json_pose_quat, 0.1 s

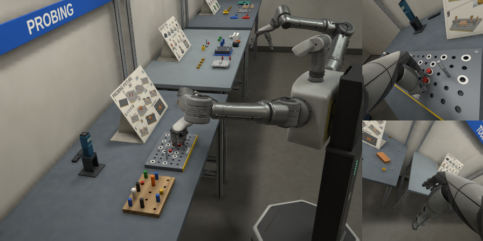R 509 -444 297, 0 0 -100, 100 0 0, 104, tips 9 -10 133, 25 112 135, 7 113 135, -11 113 131. L 564 352 36, 0 0 -100, -39 -92 0, 9, tips 16 -32 134, 17 -67 135, 7 -47 72, -11 -45 64. Base. Camera -357 1549 1000, 53 -70 -48, -81 -58 -5
{"right": {"position": [0.509, -0.444, 0.297], "rotation": [0.001, -0.707, -0.707, 0.001], "gripper": 0.104, "thumb": [0.009, -0.010, 0.133], "index": [0.025, 0.112, 0.135], "middle": [0.007, 0.113, 0.135], "ring": [-0.011, 0.113, 0.131]}, "left": {"position": [0.564, 0.352, 0.036], "rotation": [0.001, 0.980, -0.199, 0.000], "gripper": 0.009, "thumb": [0.016, -0.032, 0.134], "index": [0.017, -0.067, 0.135], "middle": [0.007, -0.047, 0.072], "ring": [-0.011, -0.045, 0.064]}, "base": [0.000, 0.000, 0.000]}

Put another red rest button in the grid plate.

{"right": {"position": [0.509, -0.443, 0.298], "rotation": [0.000, -0.707, -0.707, 0.000]}, "left": {"position": [0.564, 0.353, 0.037], "rotation": [0.002, 0.980, -0.199, 0.000], "thumb": [0.016, -0.033, 0.134], "index": [0.017, -0.069, 0.135]}}
